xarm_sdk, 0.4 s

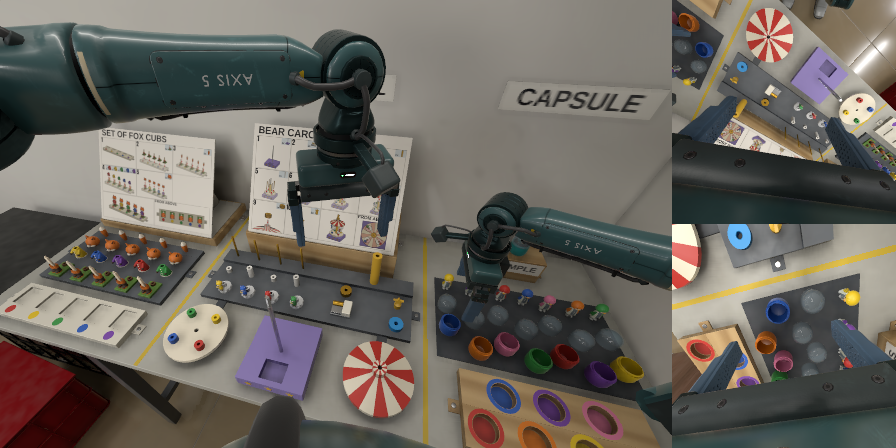R 421 -350 135, -1 0 -100, 91 -41 -1, 110. L 409 -76 361, 0 0 -100, 0 100 0, 110. Base. Head -10 40. Camera 113 -15 628, 75 -13 -64, -17 -98 0
right.set_servo_cartesian([421.4, -349.6, 135.3, -179.7, 0.3, 65.9])
right.set_gripper_position(850)
left.set_servo_cartesian([409.3, -76.5, 360.9, -180.0, 0.0, -180.0])
left.set_gripper_position(850)
base.move(0.0, 0.0, 0.0)
head.move(-10.0, 40.0)

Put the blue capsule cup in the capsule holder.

right.set_servo_cartesian([414.1, -343.3, 70.1, -179.6, 0.4, 65.9])
right.set_gripper_position(501)
left.set_servo_cartesian([409.4, -76.5, 360.8, -180.0, 0.0, -180.0])
head.move(-10.1, 40.0)
